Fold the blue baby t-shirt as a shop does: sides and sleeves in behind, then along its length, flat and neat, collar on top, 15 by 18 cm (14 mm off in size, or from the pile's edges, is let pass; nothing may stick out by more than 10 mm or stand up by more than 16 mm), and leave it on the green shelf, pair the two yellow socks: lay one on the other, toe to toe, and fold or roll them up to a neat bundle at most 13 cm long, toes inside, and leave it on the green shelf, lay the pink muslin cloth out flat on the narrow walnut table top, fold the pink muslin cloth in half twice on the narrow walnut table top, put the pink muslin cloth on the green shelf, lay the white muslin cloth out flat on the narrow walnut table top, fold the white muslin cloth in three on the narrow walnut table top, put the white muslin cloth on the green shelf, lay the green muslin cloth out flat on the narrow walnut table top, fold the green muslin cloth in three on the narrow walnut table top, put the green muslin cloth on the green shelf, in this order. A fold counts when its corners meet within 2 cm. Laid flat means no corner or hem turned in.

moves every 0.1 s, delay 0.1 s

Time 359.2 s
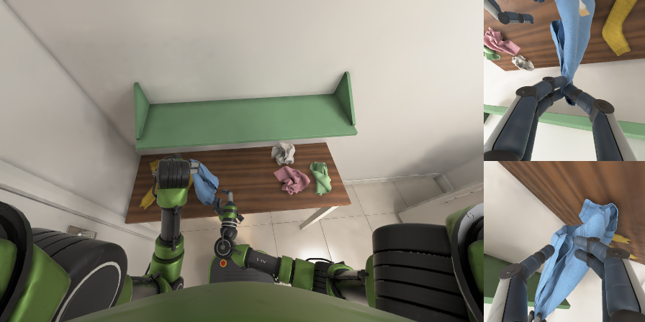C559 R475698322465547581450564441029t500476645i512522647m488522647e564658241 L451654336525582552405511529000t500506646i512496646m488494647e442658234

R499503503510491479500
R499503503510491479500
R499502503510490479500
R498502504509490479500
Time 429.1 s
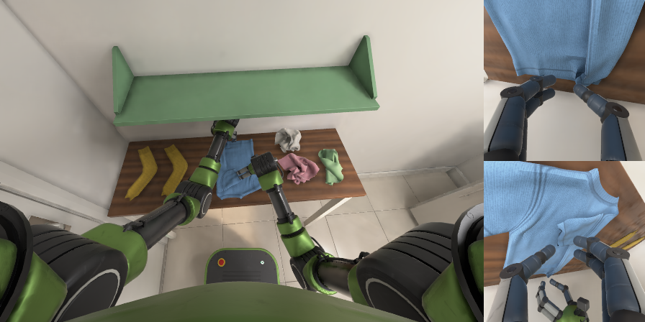C559 R506682347451585518427471437027t500478645i512522646m488521646e555655250 L485686398524592532403522508027t500523646i512479647m488479647e464638296

R502495498 L500495496502502500500
hold
hold
R500499499
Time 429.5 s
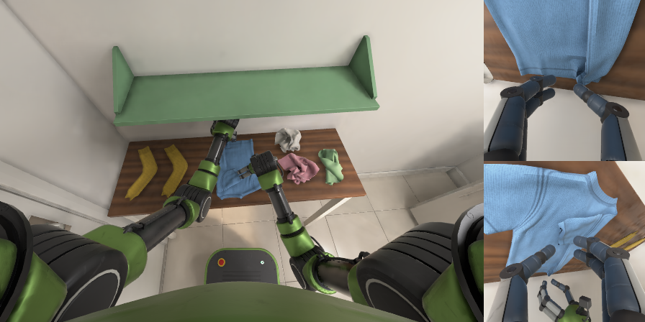C559 R507682347451586518427472437027t500478645i512522646m488521646e555655251 L485685397524591533403522510027t500523646i512479647m488479647e463639295

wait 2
R503498499500500499500 L500499496
R508498500 L500499493501500500500
R515496500501499497500 L501499487502501501500
R522495500502499496500 L502499482503502502500
R531493500502499495500 L504499475504503503500
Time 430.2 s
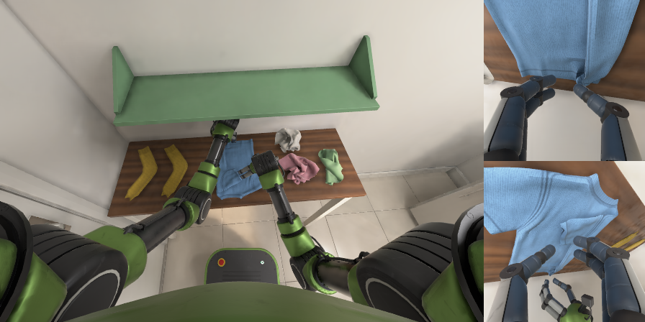C559 R509681347453586518427473437027t500478645i512522646m488521646e555655250 L485685395524591534403522511027t500523646i512479647m488479647e463641292

R538492500502499494500 L506499469505503504500
R546491500502499492500 L508499463507504504500
R551490500503499491500 L511499460507504504500
R554489501503499491500 L515499458505505505500
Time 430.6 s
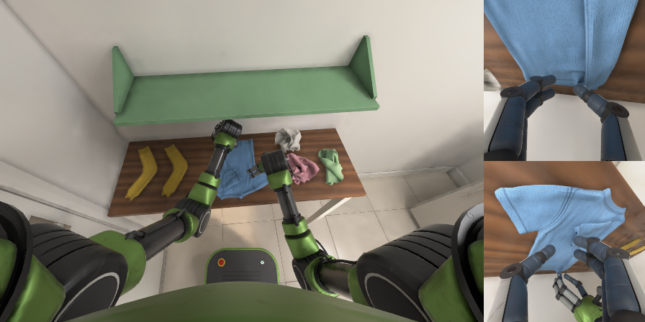C559 R524678347460589519426481435027t500478645i512522646m488521646e557656247 L488685384521590539403516516027t500523646i512479647m488479647e462647280

R556489501503499492500 L519499457502505505500
R557489501503499493500 L526499457499505505500
R557489501503499493500 L533499457496505505500
R557489501503499493500 L540498458495505505500
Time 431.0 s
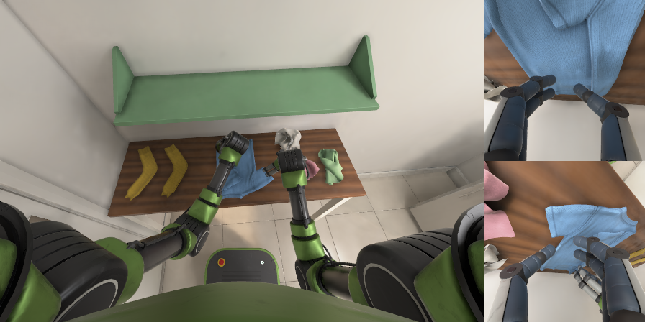C559 R540675348466591522426488434027t500478645i512522646m488521646e558656245 L494685373519590539403511521027t500523646i512479647m488479647e462650271

R557489501503499493500 L545498460494505505500
R557491502503500493500 L547499462493505506500
R557492502503500493500 L548500466492505506500
R556493502502500493500 L549502470490504506500
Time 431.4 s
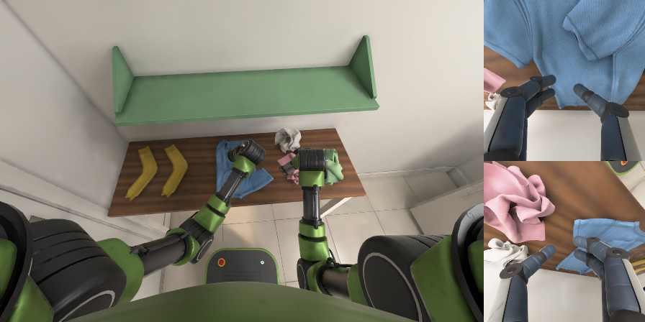C559 R558673349472593524426495433027t500478645i512522646m488521646e558656245 L507685360515593533404507525027t500523646i512479647m488479647e467650270

R556494503502500493500 L549505473489503506500
R553496503501500493500 L548508477488503506500
R549497503501500494500 L545511480489502506500
R542498502501500494500 L539511484490502505500
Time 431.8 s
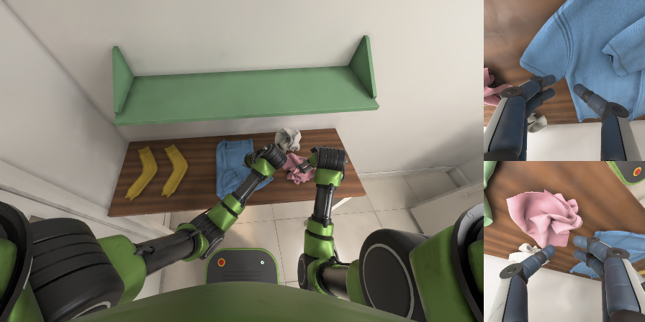C559 R572674345478594526426501433027t500478645i512522646m488521646e555658243 L519690347509597521404503528027t500523646i512479647m488479647e473648269

R534498502 L532510488492501504500
R525498502501500496500 L524507491494501503500
R517498501 L517505494496501502500
R510499500
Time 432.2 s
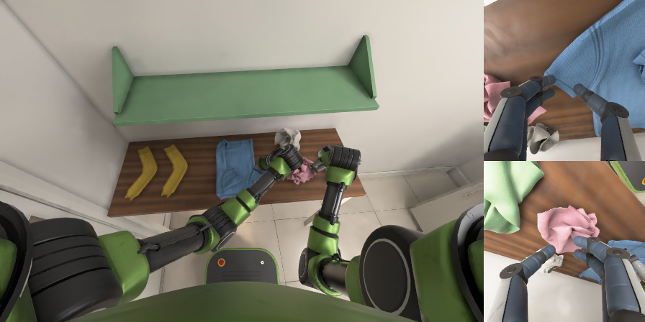C559 R586671351482595526426505433027t500478645i512522646m488521646e559655250 L533690348505599512404501529027t500523646i512479647m488479647e484641278

L504501498
R501499499500500499500
hold
hold
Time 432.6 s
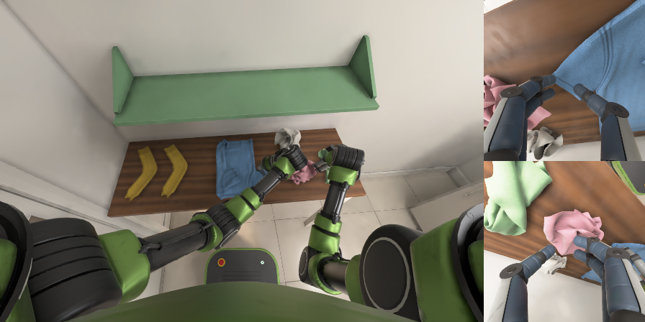C559 R589671351484595526426506433027t500478645i512522646m488521646e560655250 L535691347504599511405501530027t500523646i512479647m488479647e485640278

hold
hold
hold
R498499499
L498499499
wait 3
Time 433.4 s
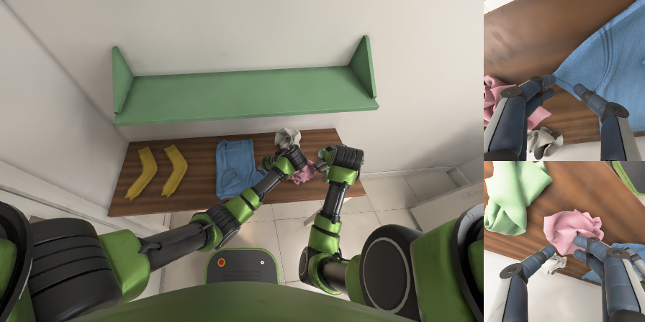C559 R588671351484595526426506433027t500478645i512522646m488521646e560655250 L535691347504599511405501530027t500523646i512479647m488479647e485641278

hold
L500501499
L501502499
L503505499
L504507499
L506510498
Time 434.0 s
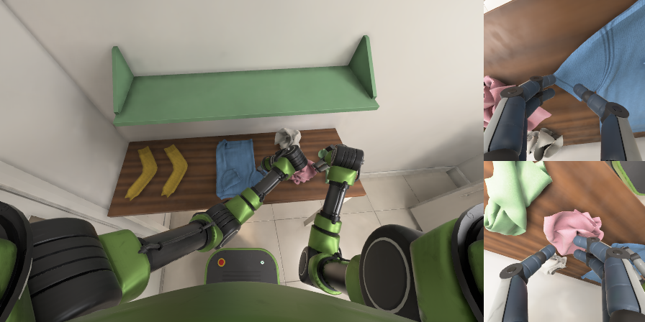C559 R588671351484595526426506433027t500478645i512522646m488521646e560655250 L535692347504599511405501530027t500523646i512479647m488479647e486640278

L507511498
L507511498
L506510498
L505508499
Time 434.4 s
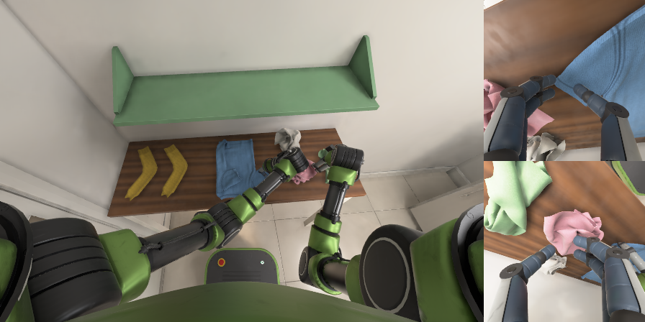C559 R588671351484595526426506433027t500478645i512522646m488521646e560655250 L538696347504599511405501530027t500523646i512479647m488479647e487639279

L503505499
L501503499
hold
hold
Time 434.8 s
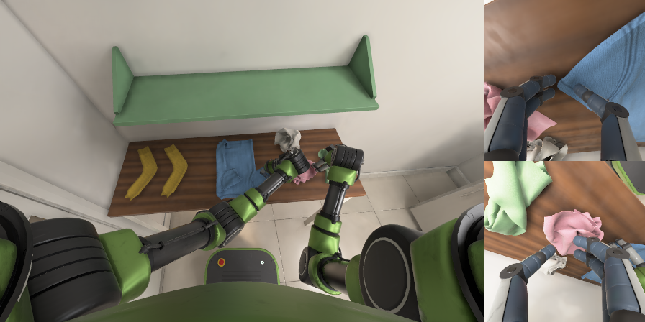C559 R588671351484595526426506433027t500478645i512522646m488521646e560655250 L539698347504599511405501530027t500523646i512479647m488479647e488639279

hold
L498500499t500495500i500505500m500505500
L496500500
L495500500t500495500i500505500
L494500501t500495500i500505500m500505500
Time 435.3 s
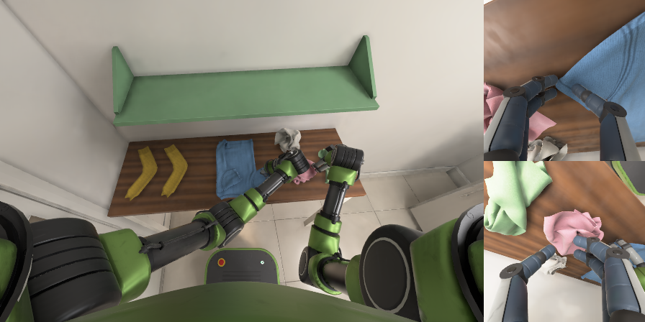C559 R588671351484595526426506433027t500478645i512522646m488521646e560655250 L538698347504599511405501530018t500518646i512483647m488483647e487639279

L494500501t500495500i500505500m500505500
L494500501t500495500i500505500m500505500
L495500500t500495500i500505500m500505500
L495500500t500495500i500505500m500505500
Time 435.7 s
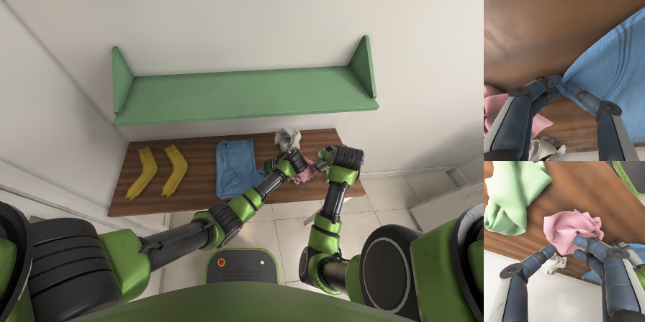C559 R588671351484595526426506433027t500478645i512522646m488521646e560655250 L537698348504599511405501530007t500512645i512488647m488488647e486640279

L495500500t500495500i500505500m500505500
L495500501t500495500i500505500m500505500
L496500500t500495500i500505500m500505500
L497500500t500495500i500505500m500505500
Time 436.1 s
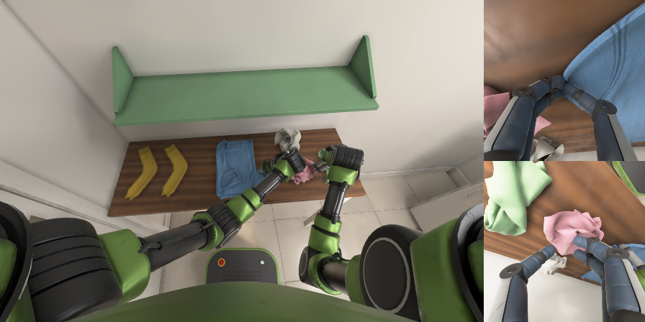C559 R588671351484595526426506433027t500478645i512522646m488521646e560655250 L535698348504599511405501530000t500507646i512493647m488493647e486640279

Lt500495500i500506500m500506500
Lt500495500i500507500m500506500
Lt500493497i500506498m500505498
Lt500483491i500514493m500513493
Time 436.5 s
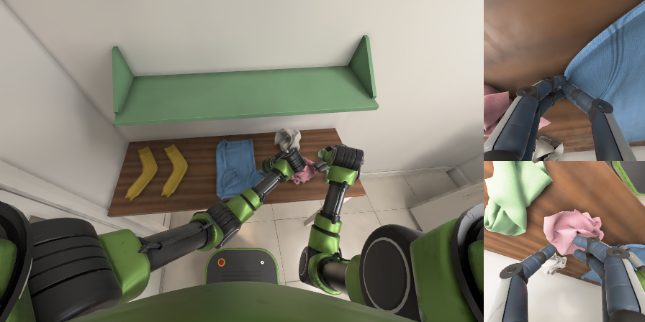C559 R585673346484595526426506433027t500478645i512522646m488521646e556658245 L532700343504599511405501530000t500506647i512494649m488496648e482643273

Lt500475485i500521489m500519489
Lt500474484i500523488m500520489
hold
Li500522489
Lt500478487m500517491
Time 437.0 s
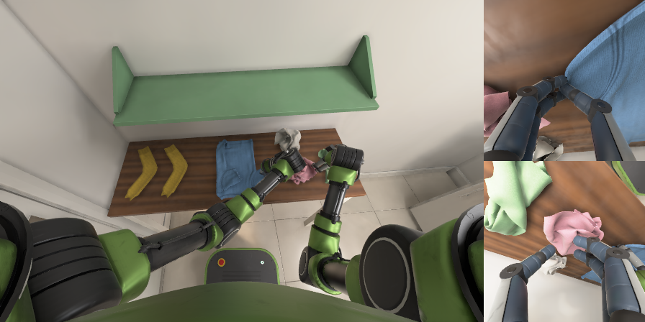C559 R585673346484595526426506433027t500478645i512522646m488521646e556658245 L532700343504599511405501530000t500502645i512495648m488499646e482643273

L498499499
L497497499501500499500
L496493499502500498500
L495489498502499496500t500477486
L494484498503499495500
L491481498504499494500t500482490i500517491m500513493
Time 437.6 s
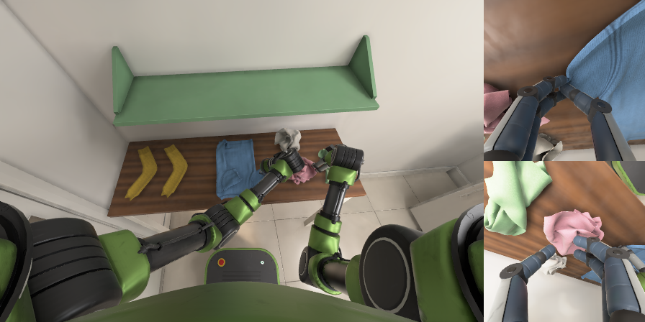C559 R588671351484595526426506433027t500478645i512522646m488521646e560655250 L534695348507599513404503529000t500502645i512495648m488500646e483642277

L488480498505499493500t500488494i500513494m500508496
L485480497506498492500t500489495i500512495
L483480497506498492500
L481480497506498492500
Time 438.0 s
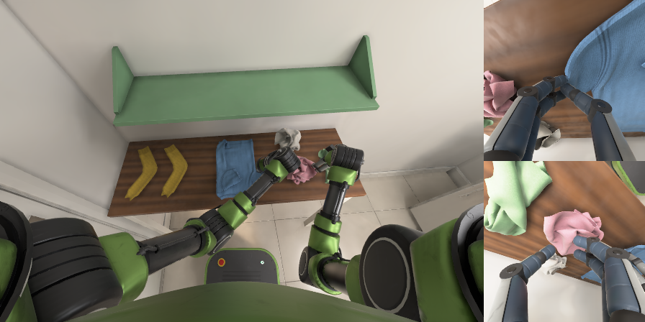C559 R588671351484595526426506433027t500478645i512522646m488521646e560655250 L531689348514597518404509528000t500503645i512495648m488499647e477646273

L480482497506498493500
L479485496505498493500
L481488496504498494500
L483491497504498495500
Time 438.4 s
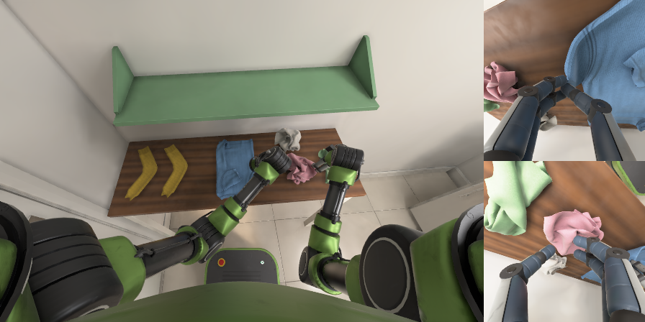C559 R588671351484595526426506433027t500478645i512522646m488521646e560655250 L525684347521595524405515527000t500503646i512495648m488499647e471649268

L487493498
L490496498502499498500
L494497499
hold
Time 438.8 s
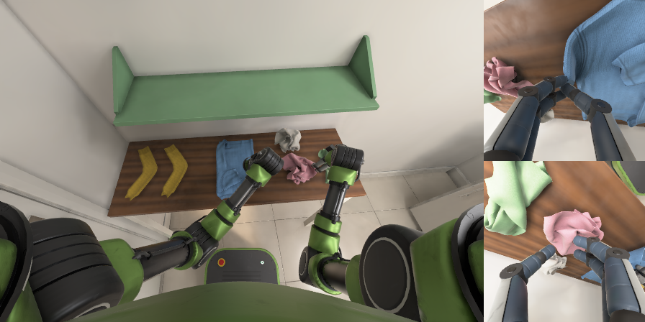C559 R589671351484595526426506433027t500478645i512522646m488521646e560655251 L521682347525593527405517526000t500503646i512495648m488499647e468651266

hold
hold
R496499500500501500500 L497499498500500499500
R492499500501501500500 L495498498501499498500
R487499500502502500500 L491497498501499497500
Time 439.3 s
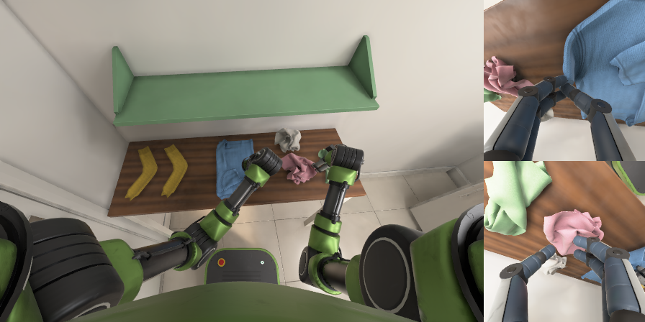C559 R588671351484595526426506433027t500478645i512522646m488521646e560655250 L521682347525593528405518526000t500503646i512495648m488499647e467651265

R482500500502503501500 L487496498501499497500
R475501502503505501500 L483495498502499496500
R470502503504506501500 L479495497502498495500
R465502505505507501500 L476495497503498493500
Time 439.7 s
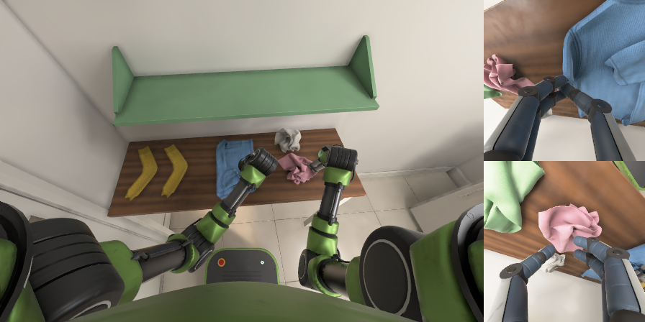C559 R582671352484594529423507436027t500478645i512522646m488521646e558656248 L517681346528591529405521525000t500503646i512495648m488499647e463652263

R462503507505508502500 L475495497503498492500
R460504508505508502500 L475496497503498492500
R460504510505508502500 L476496497503497492500
R461505511504508502500 L479497497502497493500
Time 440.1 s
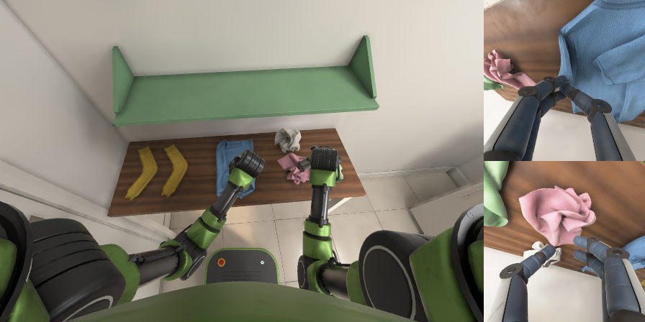C559 R567675349486592535418509443027t500478645i512522646m488521646e554658240 L506682340535588533407528524000t500503646i512495648m488499647e454657252

R462506513502508501500 L481499497502498493500
R463507515500507501500 L483501498501499494500
R464508518499507501500 L484501498501499495500
R465510520498507501500 L485502498501499496500
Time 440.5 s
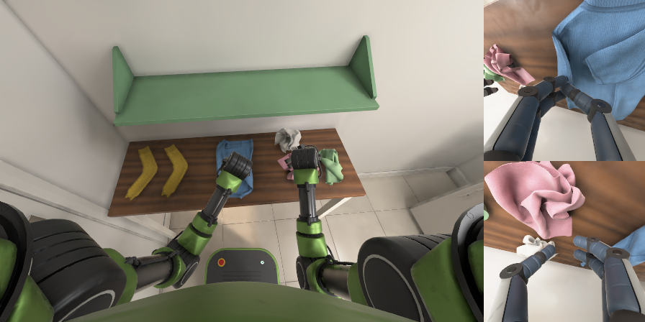C559 R556677354488591538413509451027t500478645i512522646m488521646e554658244 L500682340541584535409535522000t500503646i512495648m488499647e449658248

R466510522497507501500 L486502498501499496500
R467511524497507501500 L487503498500499496500
R467512525497506501500 L487503499500499496500
R468512526497506501500 L488504498500499496500
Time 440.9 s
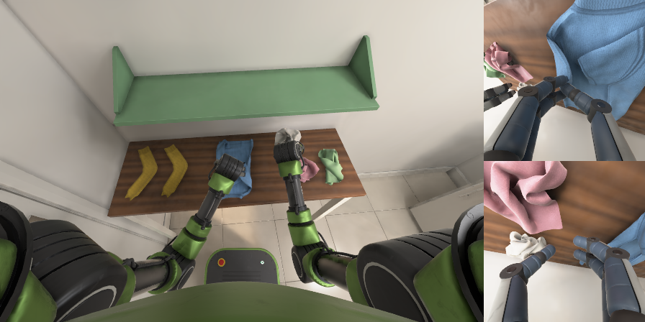C559 R549678366490592537410507457027t500478645i512522646m488521646e554654259 L500680345544582536410539521000t500503646i512495648m488499647e451655250

R469512527497506501500 L488504498500499496500
R470511528498507501500 L489504498501499495500
R470511528497507501500 L490504499
R471510528496507501500 L490504499500499496500
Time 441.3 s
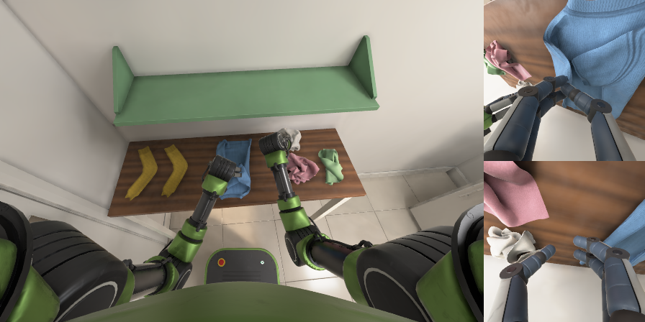C559 R539682375491593535407505464027t500478645i512522646m488521646e550651271 L496681345547580536412543520000t500503646i512495648m488499647e449656246

R472509528494507500500 L491503498500500497500
R472509529493507499500 L491503499500500497500
R473508530492507499500 L491504498
R474508531492507499500 L491504498500500498500
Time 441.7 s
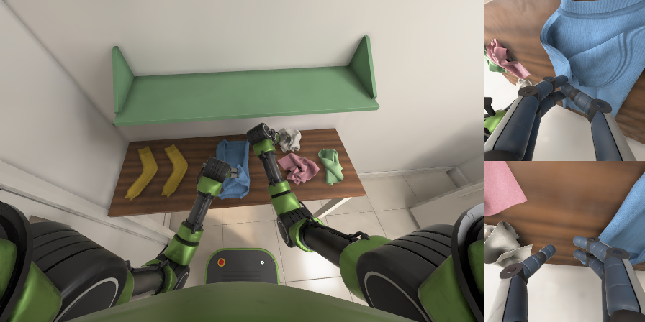C559 R530686385494596529404503471027t500478645i512522646m488521646e543645285 L493682345550578536414546520000t500503646i512495648m488499647e448656244

R475508532492507499500 L492504498500499498500
R477507531492506499500 L493503498500499497500
R479506529493506499500 L494503499
R483504525494505500500 L495503499500500498500
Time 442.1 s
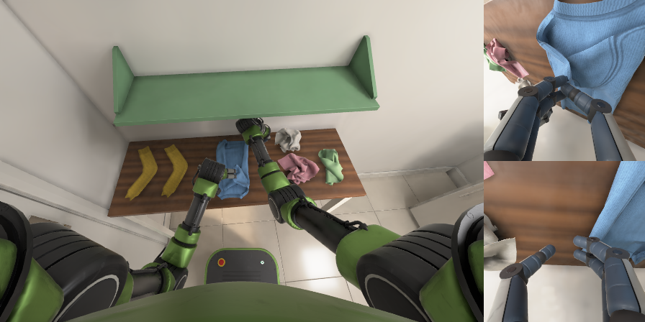C559 R522689395497598520403502478027t500478645i512522646m488521646e536633300 L491684344552577537415548519000t500503646i512495648m488499647e447656242

R486503520495504500500 L496502499
R490502515496503500500
R493501510 L498501498
R496500505
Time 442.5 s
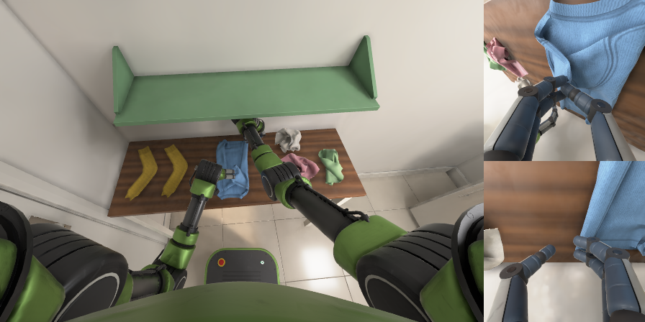C559 R518690401498599515402501482027t500478645i512522646m488521646e532622310 L490685344553576537415549520000t500503646i512495648m488499647e447656241

R498500501499501500500
hold
R500499499
hold
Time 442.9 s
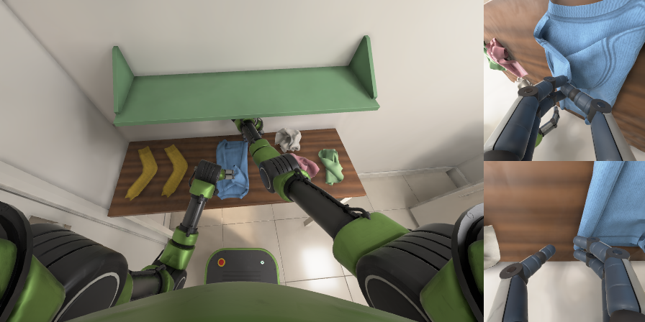C559 R517691402499599514401501483027t500478645i512522646m488521646e531620312 L489685344553576537415549520000t500503646i512495648m488499647e447656241

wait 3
R502499499 L501499499
L502499499
hold
R502498498
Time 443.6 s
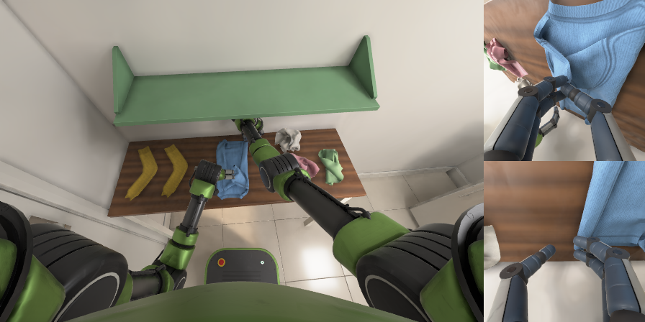C559 R517690402499599514401501483027t500478645i512522646m488521646e531620312 L489685344553576537415549520000t500503646i512495648m488499647e447656241

hold
hold
hold
R500499499
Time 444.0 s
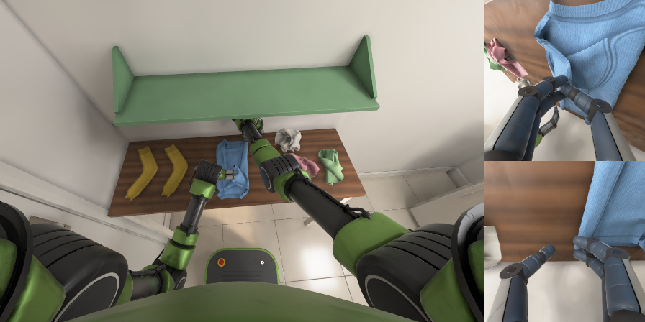C559 R517690402499599514401501483027t500478645i512522646m488521646e532620312 L490685344553577537415549520000t500503646i512495648m488499647e447656241

hold
Re500504500 L500499499e500505502
Re500510499 L500498499e501509504
R501498499e501517498 Le502515506
R501498499e501521498 Le503519507
Re501524498 Le503522509
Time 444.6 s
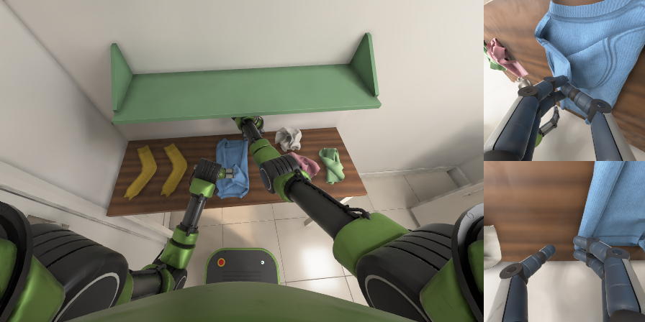C558 R513688407498599514402501483027t500478645i512522646m488521646e528623316 L485683348553577537415549519000t500503646i512495648m488499647e443657246

Re501526499 Le504524510
Re500526500 Le504525511
R500499499e500524500 Le504525511
Re500522501 L501500499e504523511
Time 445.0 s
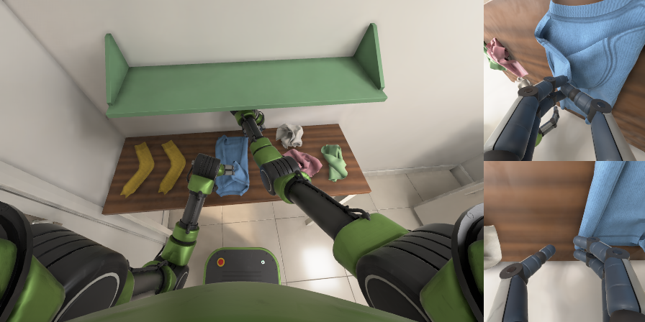C559 R516682402499599514401501484027t500478645i512522646m488521646e530625310 L487676344553577536415549520000t500503646i512495648m488499647e446659245

Re500518501 Le504520509
R500500499
Re500508501 Le502510505
hold
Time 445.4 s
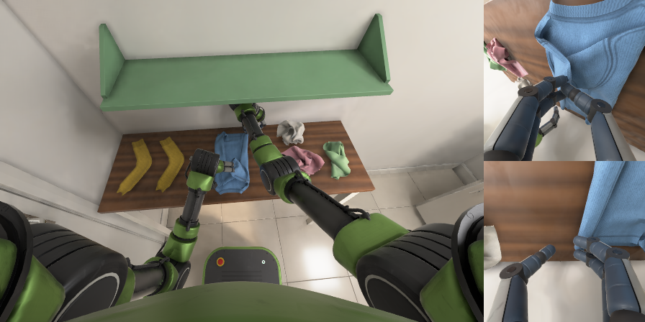C558 R513674405499599514401501484027t500478645i512522646m488521646e527622313 L485668346553576536415549520000t500503646i512495648m488499647e444656250

hold
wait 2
R499499498
R497499498
R493498497
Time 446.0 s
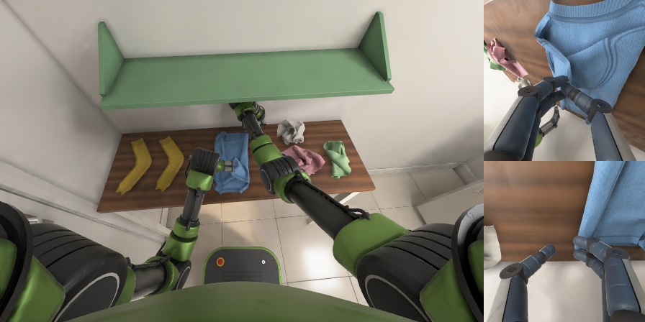C559 R517675402499599514401501484027t500478645i512522646m488521646e531624311 L489669344553576536415549520000t500503646i512495648m488499647e448658248

R490498497499501500500
R488499496498502500500
R486499496
R485501496498502500500
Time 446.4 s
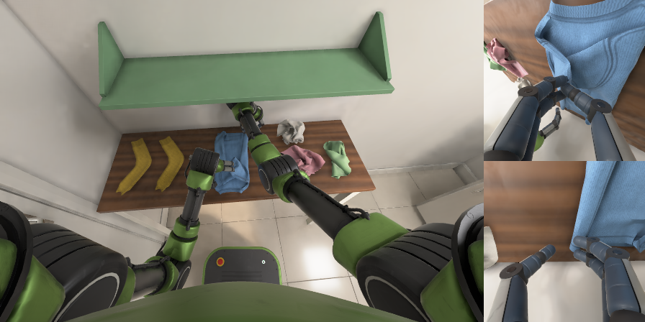C559 R514675401499599512401501485027t500478645i512522646m488521646e529622312 L489669344553577536415549520000t500503646i512495648m488499647e448658248

R484502496498502500500
R487507496
R490511496
R495512498
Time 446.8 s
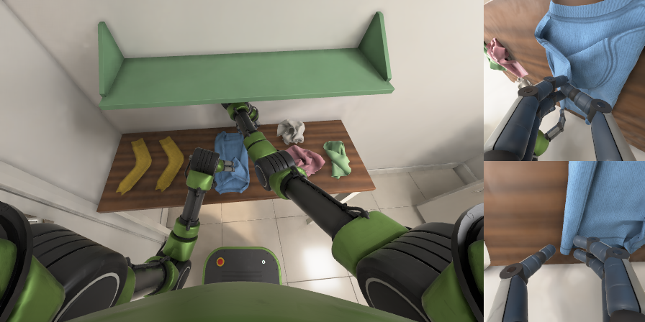C559 R509676401499599510401501487027t500478645i512522646m488521646e526619313 L489669344553577536415549520000t500503646i512495648m488499647e448658248

R498512498
R500509499
R501507499
hold
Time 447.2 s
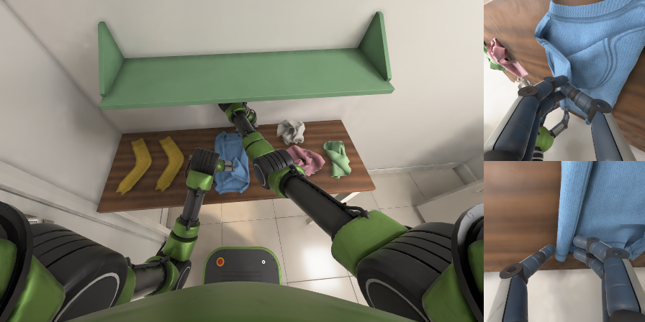C559 R508680400499599510401501487027t500478645i512522646m488521646e526619313 L489669344553577536415549520000t500503646i512495648m488499647e448658248

hold
hold
hold
R500499499t500505500i500496500m500496500
R499499499
